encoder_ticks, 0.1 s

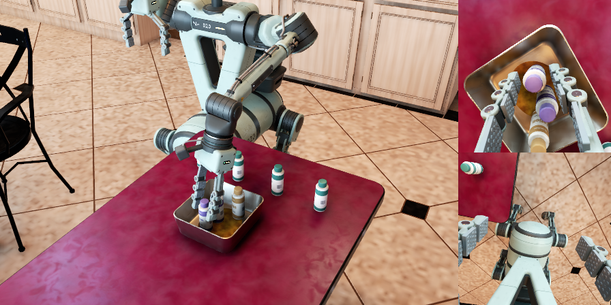R joints 132 10 -99 79 -49 98 -112, 479 45 1044, 0 0 -100, 0 -100 0, 116. L joints -63 141 41 55 131 -65 -18, 731 402 823, 24 -9 -97, -34 -94 0, 44. Torso joints 240. Camera 1372 899 1519, -69 -46 -56, -54 84 -2
3551,2167,924,2941,1487,3162,770,116,1334,3655,2510,2668,3533,1312,1839,44,240

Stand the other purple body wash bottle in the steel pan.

3552,2168,924,2943,1487,3162,771,116,1343,3656,2512,2665,3533,1300,1840,44,240
